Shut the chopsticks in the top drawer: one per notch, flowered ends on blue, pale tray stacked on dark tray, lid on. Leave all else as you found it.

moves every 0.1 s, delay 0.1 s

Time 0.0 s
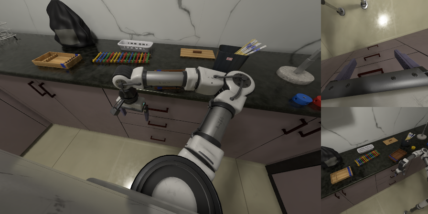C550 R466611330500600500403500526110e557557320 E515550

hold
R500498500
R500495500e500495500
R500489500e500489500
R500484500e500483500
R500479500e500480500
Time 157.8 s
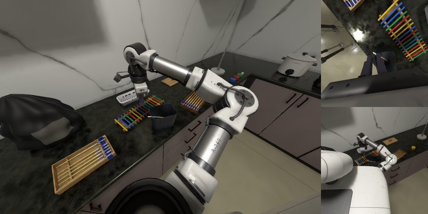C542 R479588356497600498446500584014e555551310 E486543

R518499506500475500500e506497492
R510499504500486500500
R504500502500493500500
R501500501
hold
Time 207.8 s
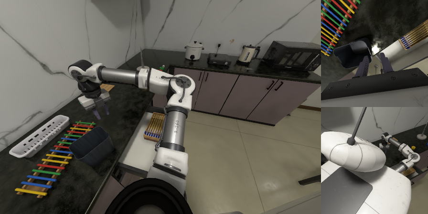C542 R422600342497600496563505578034e513554334 E486543

R493500496
R498500499
R500500500500500500500
hold
hold
R502516496500500500497
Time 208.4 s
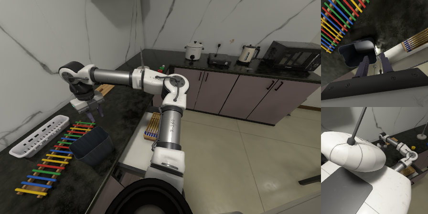C542 R419600340496600496560505580034e511554334 E486543

R504533492
R505542490
R505541490e507521503
R503536493e505521503
R501529497
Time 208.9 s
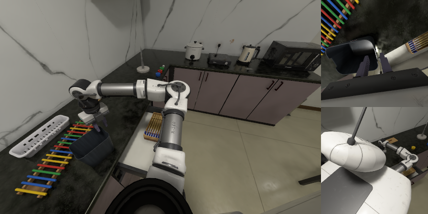C542 R421619336497600496560505580031e514563335 E486543

R500525500
R500523500
R500514500
hold
R500500500
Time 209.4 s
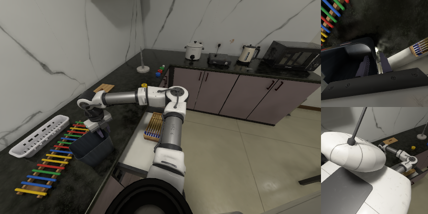C542 R421628336497600496560505580031e514567336 E486543

R500500500500500500469
hold
hold
hold
hold
hold
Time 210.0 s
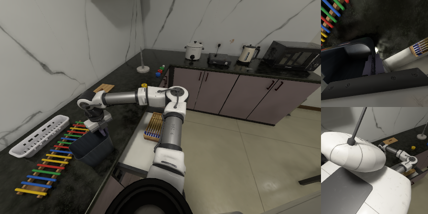C542 R421627336496600496560506580002e514567336 E486543

hold
hold
R501486501
R501470501501499499500
R503462504500493500500
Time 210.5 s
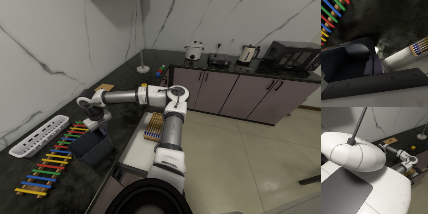C542 R421620336497600496558505581002e514564335 E486543

R507465508500485500500
R511477513500477500500
R514490517500471500500
R516498518499468500500
R516499518500467500500
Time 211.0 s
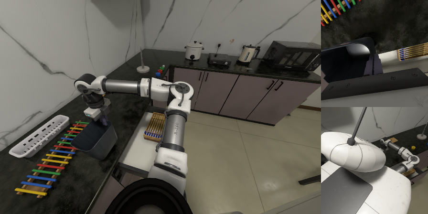C542 R428612344499600495514505599002e518562334 E486543

R516499518500467500500
R516499519500468500500
R516499519500468500500
R516500518500467500500
R517500518499467500500e508498497
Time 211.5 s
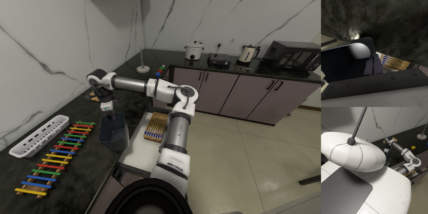C542 R435611353502600496462505592002e522565333 E486543

R517499518499467500500e508492496
R516499519500467499500e507496497
R516499519500467499500e506501498
R516500519500468500500
R516499518500468500500
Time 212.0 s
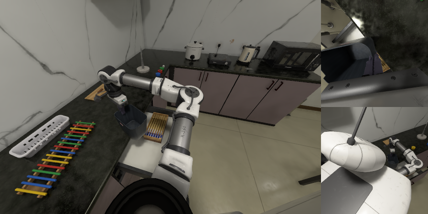C542 R445612363504600498413505550002e526565332 E486543

R514499516500471500500
R511500513499476499500
R507500508500485499500
hold
hold
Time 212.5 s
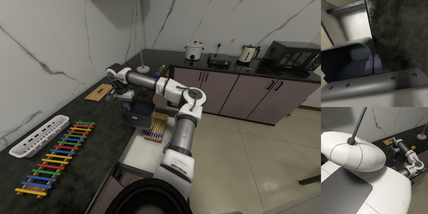C542 R449611368505600499403505522002e528566331 E486543

hold
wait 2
B499498500
B495491500
B489481500
B484472500
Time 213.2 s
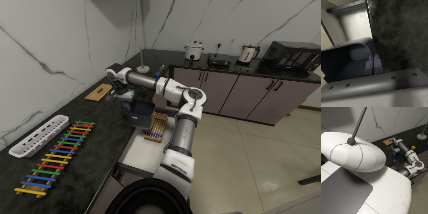C542 R449612368505600499403505523002e530566331 E486543

B482467500
B481466500
B483469500
B486475500
B491484500
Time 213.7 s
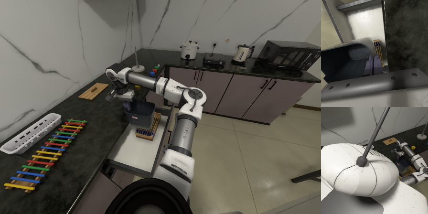C542 R449611368505600499403505523002e529566331 E486543

hold
B501499501
B502499501
B502497502
B502495503
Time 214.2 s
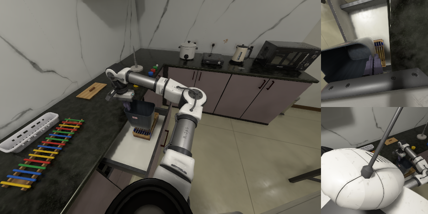C542 R449612368505600499403505523002e528566331 E486543

B503493504
B503491505
B504489506
B505488507
B505487508
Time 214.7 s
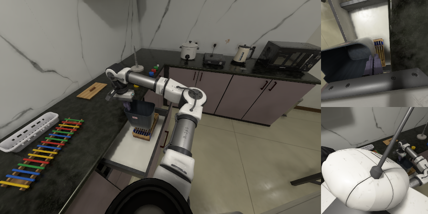C542 R449611368505600499403505523002e528566332 E486543

B506486509
B506484509
B507482510
B508481511
B509480512
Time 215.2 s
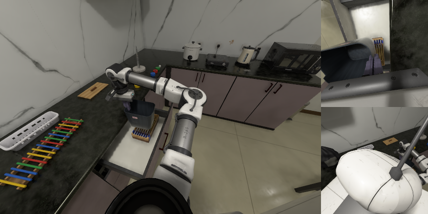C542 R449611368505600499403505523002e528566331 E486543

B509479513
B509477514
B510476514
B511474515
B511473516
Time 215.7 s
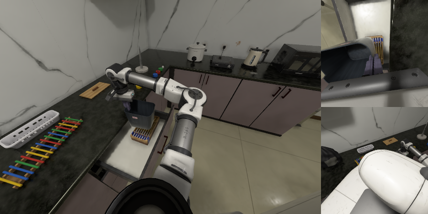C542 R449611368505600499403505523002e528566331 E486543

B512472517
B512471517
B513470518
B513468518
B514467519
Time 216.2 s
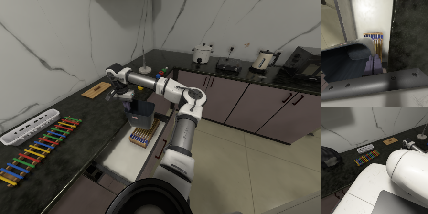C542 R449611368505600499403505523002e528566331 E486543

B514466520
B515465521
B515464521
B516463522
B516462523
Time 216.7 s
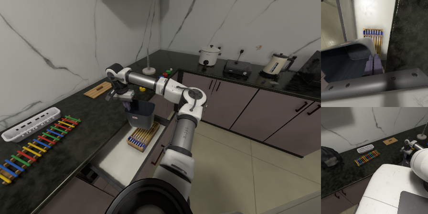C542 R449611368505600499403505523002e528566331 E486543

B516461523
B517460523
B517460524
B518459525
B518458525
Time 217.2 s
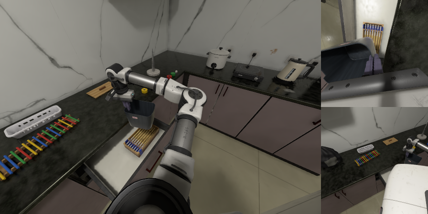C542 R449611368505600499403505523002e528566331 E486543

B519457525
B519456526
B519456527
B519455527
B519455527
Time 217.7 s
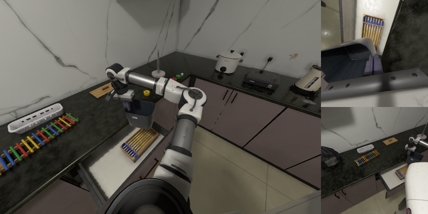C542 R449611368505600499403505523002e529566333 E486543

B519454527
B520454527
B520453527
B520453528
B520452528
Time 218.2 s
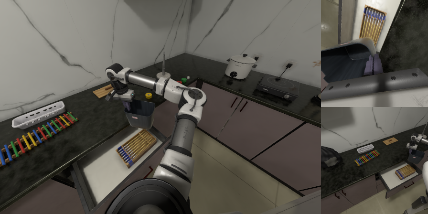C542 R449611368505600499403505523002e529566333 E486543

B521452529
B521452529
B521452529
B521452528
B521452528
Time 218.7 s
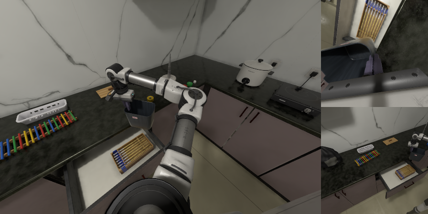C542 R449611368505600499403505523002e529566333 E486543

B521452529
B520451529
B520451529
B521452528
B521452528
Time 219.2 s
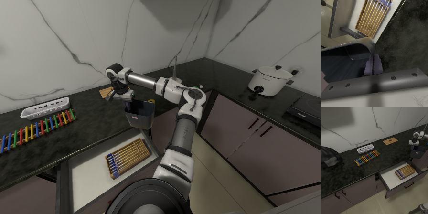C542 R449611368505600499403505523002e528566331 E486543

B521452528
R500500500 B520452529
B520453528
B520453528
B520454528
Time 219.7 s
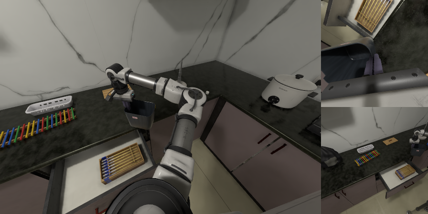C542 R449611368505600499403505523002e529566333 E486543

B520454528
B520454527
B520455526
B519455526
B519456526
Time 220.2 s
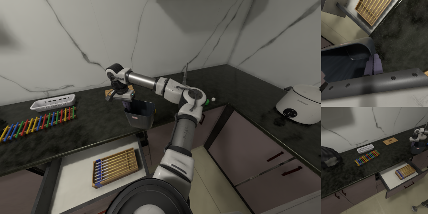C542 R449612368505600499403505523002e528566331 E486543

B518457526
B518458525
B518458525
B518458525
B517459524
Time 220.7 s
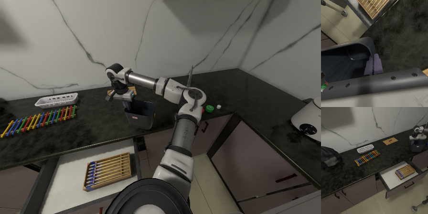C542 R449612368505600499403505523002e529566333 E486543

B517461523
B516462523
B516462522
B515463522
B515464521
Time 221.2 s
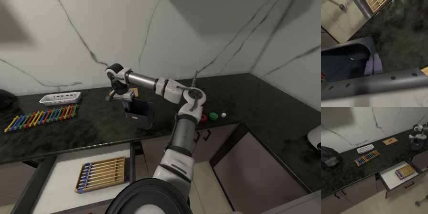C542 R449612368505600499403505523002e529566333 E486543

B515466521
B514467520
B514468519
B513468518
B513470518
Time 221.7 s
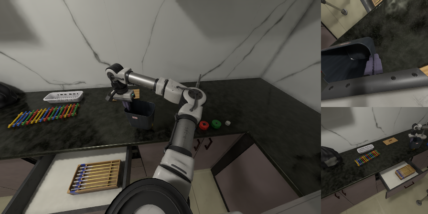C542 R449611368505600499403505523002e529566332 E486543

B512471517
B511472516
B511473516
B511475515
B510477514
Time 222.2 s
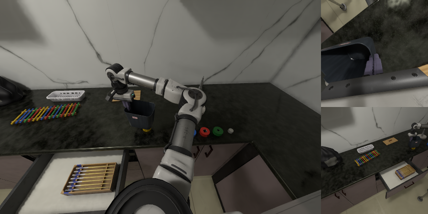C542 R449611368505600499403505523002e528566331 E486543

B509478513
B508479513
B508480512
B508481511
B507483509
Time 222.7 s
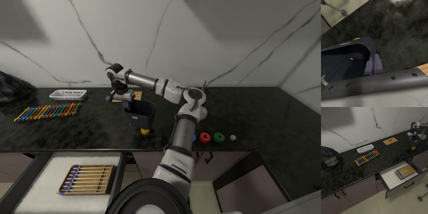C542 R449612368505600499403505523002e528566331 E486543

B506485509
B506486508
B505487508
B504489506
B504491505
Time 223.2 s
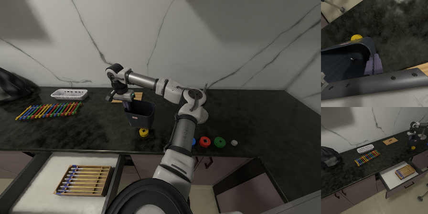C542 R449612368505600499403505523002e528566331 E486543

B504492505
B503493504
B502495503
B501497502
hold
